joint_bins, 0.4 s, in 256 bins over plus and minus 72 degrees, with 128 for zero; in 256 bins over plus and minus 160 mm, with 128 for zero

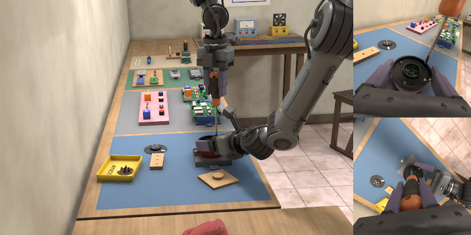R joints 69 9 -108 97 -70 -23 125, 328 1 202, -1 1 -100, -79 61 1, 33. L joints 21 28 -97 62 27 26 -138, 343 30 58, 43 -85 -31, -89 -45 1, 81. Torso joints 669. Base. Camera 506 1176 544, -5 -94 -33, -100 7 -4

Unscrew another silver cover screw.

141 121 112 128 140 140 44 53 128 128 128 128 128 128 128 195 128 128 128 128
